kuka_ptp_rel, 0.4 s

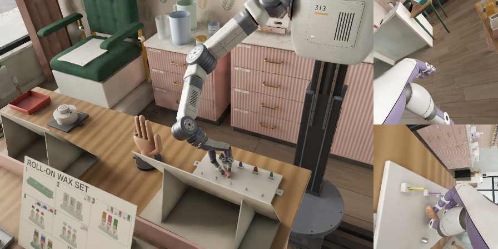R joints 39 42 -56 66 109 -78 -152, 513 -218 22, 34 47 -81, -81 58 0, 2, tips 15 36 124, 15 61 125, 6 44 69, -10 40 61, -21 39 55. L joints 119 63 -93 132 -103 96 -95, 449 250 431, 0 0 -100, -94 -34 0, 96, tips 15 12 123, 21 -106 124, 4 -106 125, -13 -107 122, -28 -104 102. Torso joints 852. Base. Camera 1269 137 913, -65 -43 -62, -50 86 -8

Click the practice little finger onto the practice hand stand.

R: PTP_REL {A1 0.93, A2 4.27, A3 0.31, A4 8.18, A5 0.03, A6 0.50, A7 9.06}
R: GRIP(0.0)
R: SET_thumb({thumb_x -1.5, thumb_y -7.5, thumb_z 3.6})
R: SET_index({index_x -1.5, index_y 7.5, index_z 3.6})
R: SET_middle({middle_x 0.1, middle_y 0.3, middle_z -4.4})
R: SET_ring({ring_x 0.1, ring_y 0.8, ring_z -2.9})
R: SET_little({little_x -0.7, little_y 1.1, little_z -2.4})
L: PTP_REL {A1 0.02, A2 0.16, A3 0.01, A4 0.24, A5 -0.01, A6 0.01, A7 0.08}
